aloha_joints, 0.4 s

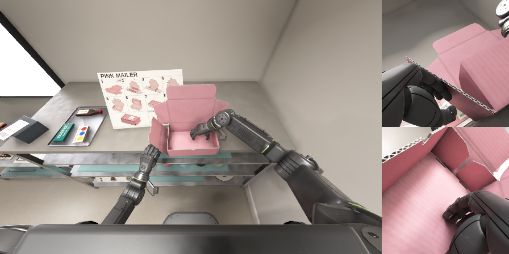R joints 42 29 -55 87 74 -64 -50, 502 -50 874, 8 1 -100, 5 100 1, 60, tips 12 2 104, 17 75 105, 3 75 105, -11 77 102, -23 77 91. L joints -25 21 -14 104 10 31 7, 414 155 894, 86 -35 -37, -37 8 -93, 16, tips 14 -35 102, 17 -57 105, 4 -70 105, -10 -77 102, -23 -78 91. Torso joints 788. Base. Head 0 52. Camera 124 1 1452, 62 0 -78, 0 -100 0
[-0.444, 0.371, -0.238, 1.823, 0.173, 0.535, 0.115, 0.19, 0.014, -0.035, 0.102, 0.017, -0.057, 0.105, 0.004, -0.070, 0.105, -0.010, -0.077, 0.102, -0.023, -0.078, 0.091, 0.740, 0.498, -0.964, 1.513, 1.289, -1.114, -0.868, 0.75, 0.012, 0.002, 0.104, 0.017, 0.075, 0.105, 0.003, 0.075, 0.105, -0.011, 0.077, 0.102, -0.023, 0.077, 0.091, 0.788, 0.000, 0.000, 0.000, 0.001, 0.902]

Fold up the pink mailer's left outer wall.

[-0.535, 0.213, -0.178, 2.020, 0.281, 0.267, 0.135, 0.88, 0.012, 0.000, 0.105, 0.018, -0.090, 0.102, 0.004, -0.079, 0.105, -0.010, -0.079, 0.102, -0.023, -0.080, 0.090, 0.732, 0.492, -0.970, 1.491, 1.284, -1.104, -0.884, 0.72, 0.013, 0.005, 0.105, 0.018, 0.074, 0.106, 0.003, 0.076, 0.105, -0.011, 0.077, 0.102, -0.023, 0.078, 0.091, 0.787, 0.000, 0.000, 0.000, 0.000, 0.902]
